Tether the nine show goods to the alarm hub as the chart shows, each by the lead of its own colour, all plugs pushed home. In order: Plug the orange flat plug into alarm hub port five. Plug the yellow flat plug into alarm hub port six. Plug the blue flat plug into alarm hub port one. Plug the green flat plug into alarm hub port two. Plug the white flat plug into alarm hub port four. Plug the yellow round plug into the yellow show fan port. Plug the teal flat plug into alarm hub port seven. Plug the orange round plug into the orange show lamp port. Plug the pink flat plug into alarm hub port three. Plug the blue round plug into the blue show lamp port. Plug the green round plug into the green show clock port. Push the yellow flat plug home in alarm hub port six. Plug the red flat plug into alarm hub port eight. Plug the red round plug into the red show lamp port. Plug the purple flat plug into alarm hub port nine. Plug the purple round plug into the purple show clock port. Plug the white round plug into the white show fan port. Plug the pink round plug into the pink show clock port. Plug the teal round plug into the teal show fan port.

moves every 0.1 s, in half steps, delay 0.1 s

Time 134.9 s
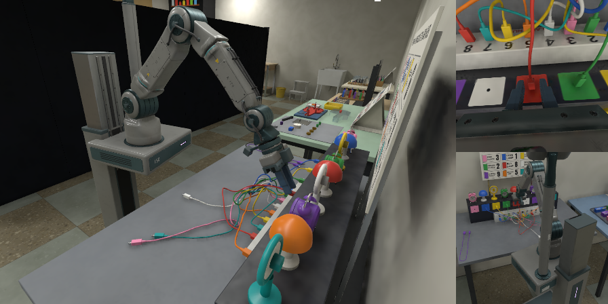C526 R548596397546583469556500583026e467489451

R486458599503504506505
R494474618504506507500
R505490626504508507500
R517500625504508507500
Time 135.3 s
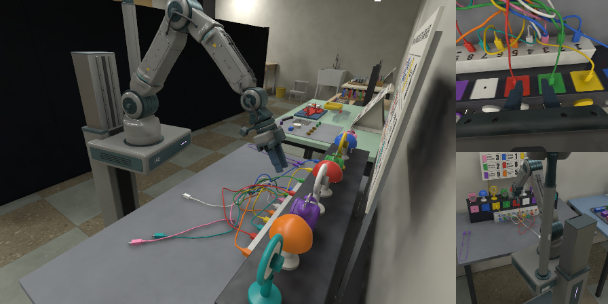C526 R545588415543585470558500582031e463481468

R531502622504506507500
R544504616504506507500
R554508612504506507500
R561510610504508507500
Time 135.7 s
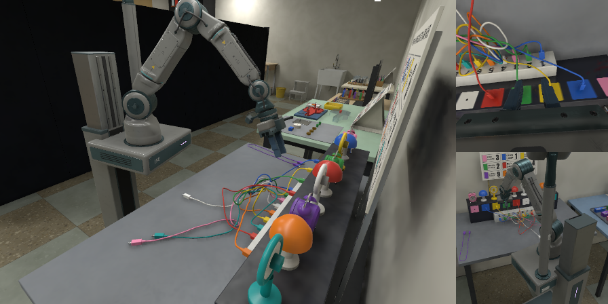C526 R552588444537588471562500578031e469483491

R563510608504508507500
R563510608506506505500
R564512607506506505500
R564516607504506504500
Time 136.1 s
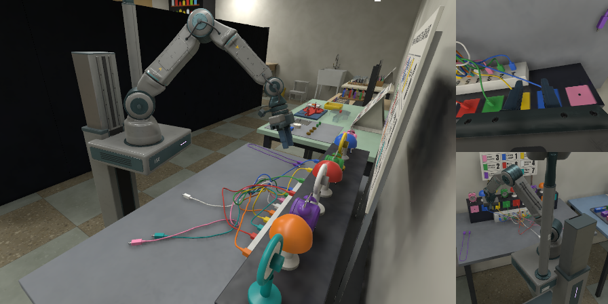C526 R563590464531591472566500575031e475488500

R564526604504504504500
R564538599504504504500
R564554590504504504500
R563570584503504503500
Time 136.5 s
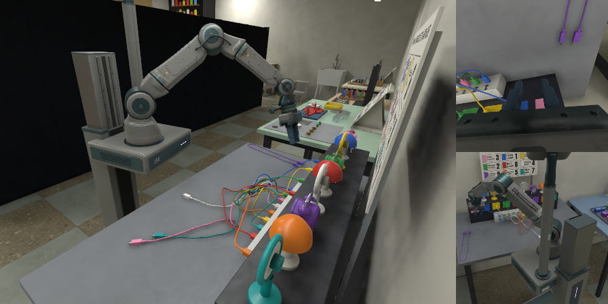C526 R578597488526593474569500572031e486505512

R559580577
R556584569503502500500
R548576557
R537560540
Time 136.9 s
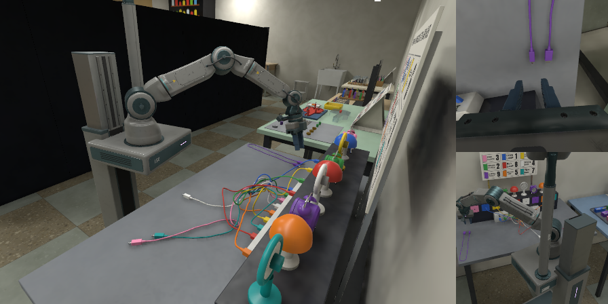C526 R590613504524594475571500571031e496526517

R521536525501500499500
R507514510
hold
hold
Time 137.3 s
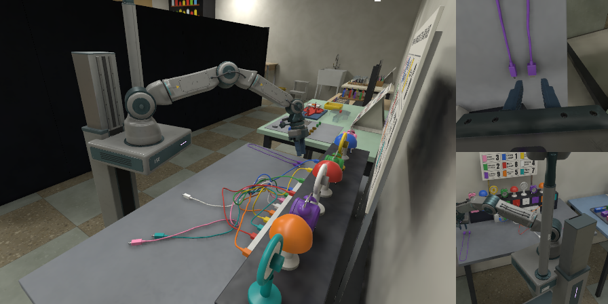C526 R594620509524594476571500571031e498532518

hold
R503516500500502500500
R503532500
R501546499
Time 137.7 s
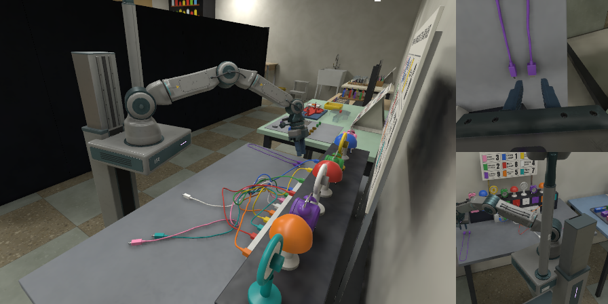C526 R594621509524594476571500570031e498533518

R500546500500502500500
R500536500
R500524500
hold
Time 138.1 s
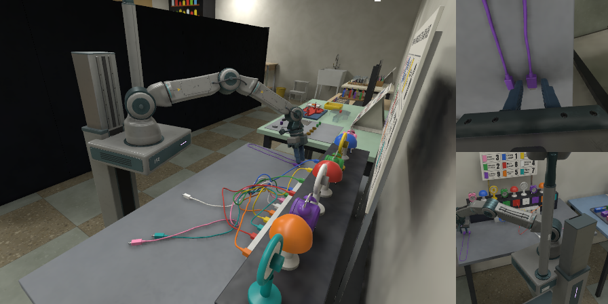C526 R594630509524594475572500569031e500539518

hold
hold
R500500500500500500469
hold
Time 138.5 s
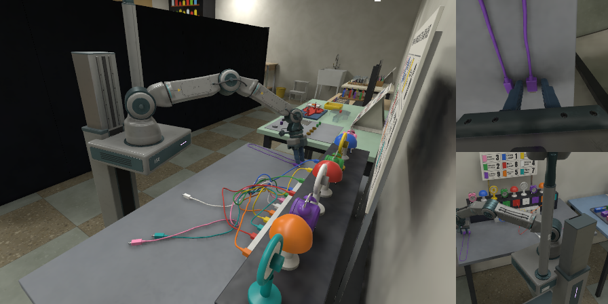C526 R594631509524594475572500569017e500540518

hold
hold
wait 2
R493476499
R486450498500502500500
